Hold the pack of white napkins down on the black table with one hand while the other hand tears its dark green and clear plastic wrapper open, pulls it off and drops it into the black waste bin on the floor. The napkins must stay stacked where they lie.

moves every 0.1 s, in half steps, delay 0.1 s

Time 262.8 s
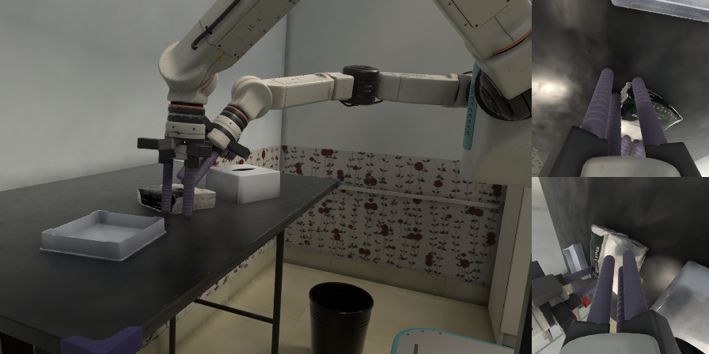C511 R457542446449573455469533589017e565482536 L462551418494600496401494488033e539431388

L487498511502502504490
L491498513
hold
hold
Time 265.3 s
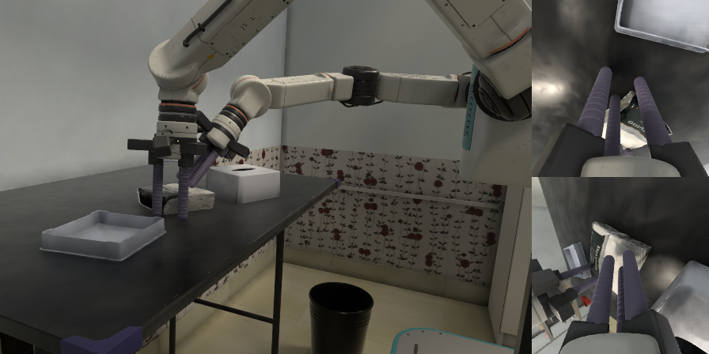C511 R457542446450573454468534589018e565482535 L460550412498600492402497479041e538431391

hold
L505516487
R505520493 L505514485494500501500
L508502483
L510484479494500499500
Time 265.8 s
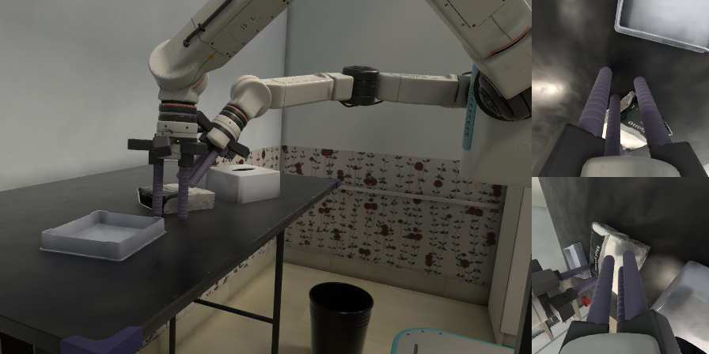C511 R457542446450573454469534589018e565482535 L460550412498600492402496479041e538431391

L506452483
L497426492498504500500
L486444501502514500500
L473476509504524500500
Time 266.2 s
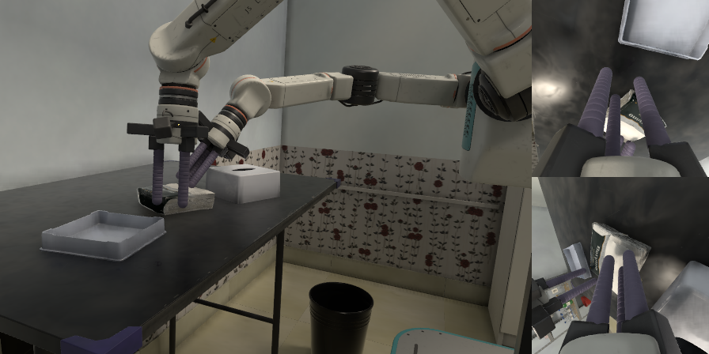C511 R457542446450573454469534589018e565482535 L461540409498599490402496481040e543426389

L454494519506530497500
L442496526506530497500
L441498528506530499500
L443502528506530501500
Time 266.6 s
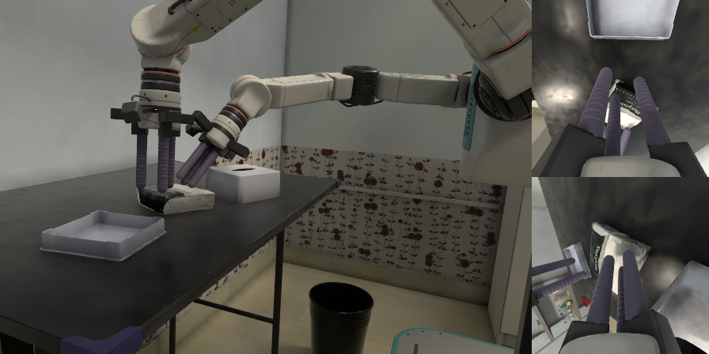C511 R457542446450573454469534589018e565482536 L450538413498600495400498503040e536434391

L445510530504530500500
R506518495 L451520529500530500500
L466540522500524502500
L485552512500516502500e476536519
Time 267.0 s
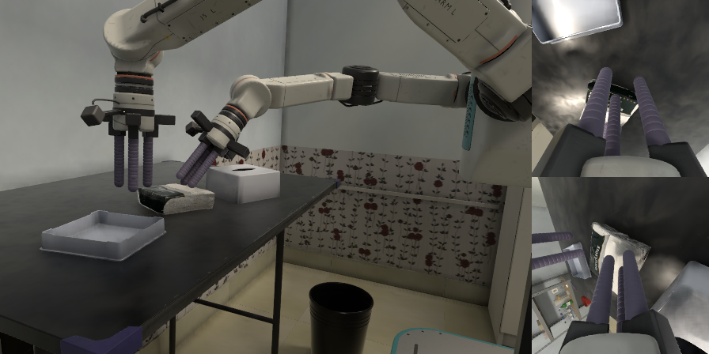C511 R457542446450573454469534589018e565482536 L439541420498600497403499525040e528443397

L496536502
L500510502500502502500
L502498500
hold
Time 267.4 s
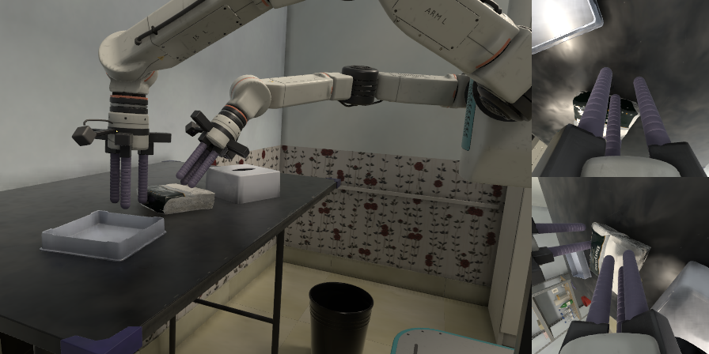C511 R457542446450573454469534589018e565482536 L437548420497600497405498530040e527445398

hold
hold
R506522495 L505496506
R506524495 L509494511498500502500
R508526495 L512496515
